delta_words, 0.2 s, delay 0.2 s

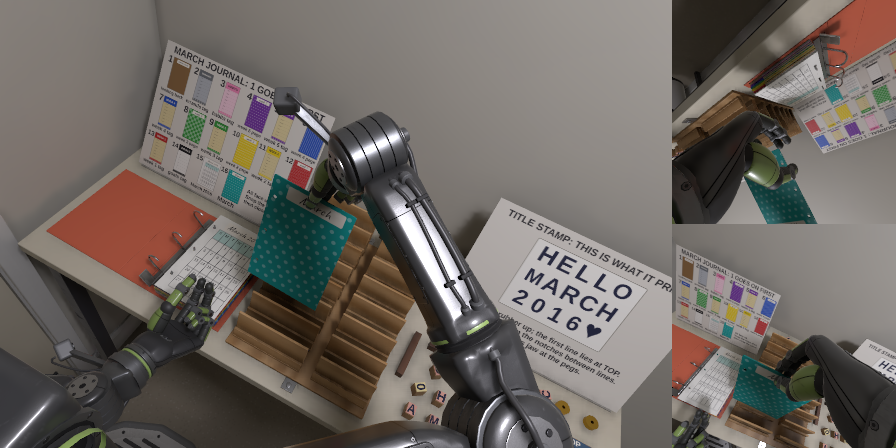R 62 482 428, -30 95 1, 44 13 89, 0, tips 17 42 124, 24 53 125, 6 52 125, -9 40 59, -21 39 54. L -108 673 376, 39 -45 80, -35 -88 -33, 31, tips 15 -24 124, 23 -70 125, 6 -70 125, -10 -41 65, -22 -40 59. Base. Camera 824, 15 77 62, 98 -19 0

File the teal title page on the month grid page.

R left 75 up 46 away 41 tipnear 8 tipleft 9t502533482i495481490m498484490r499502497l500501499 L left 1 up 24 away 2 tipaway 17 ccw 1 open 1t500500500m500499500r500501501l501501501 B500500500
